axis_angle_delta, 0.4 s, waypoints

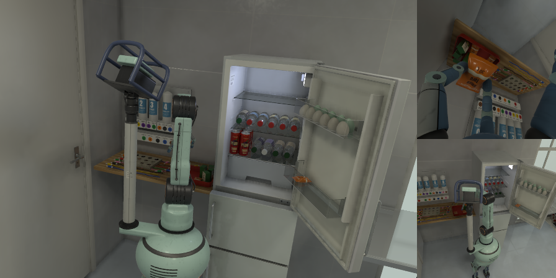R 451 85 326, 39 1 -92, 10 99 5, 97, tips 0 -47 150, 97 56 127, -8 7 147. Base. Camera -1225 -276 925, 94 12 -31, 15 -99 7

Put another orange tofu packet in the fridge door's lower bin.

position: -7.7 -1.3 6.0; rotation: 0.03 -0.65 0.76 8.6; gripper: 9.4; thumb: 0.0 0.2 0.0; index: 0.0 0.0 -0.1; middle: 0.1 -0.3 -0.1
base: 0.0 0.0 0.0
